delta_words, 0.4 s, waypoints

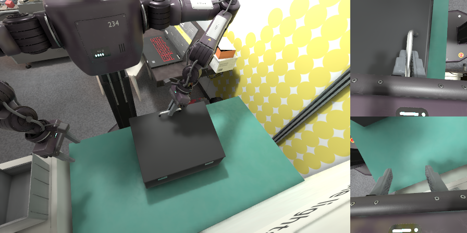R -330 586 254, 28 96 2, 6 0 -100, 62. L 12 632 472, -39 87 -30, -31 18 93, 10. Base. Camera 848, 5 82 58, 100 -6 0

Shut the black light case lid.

R right 0 tipaway 0 L left 5 down 28 away 10 tipleft 1 close 9 B500500500
